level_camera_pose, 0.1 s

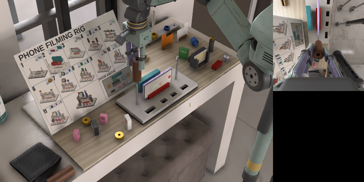R 0 809 1021, 0 100 0, 67 0 -74, 30. Base. Camera 1039, 0 68 74, 100 0 0
R500702505500600500567500426030 B500500500

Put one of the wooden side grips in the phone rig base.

R500704505500600500567500426027
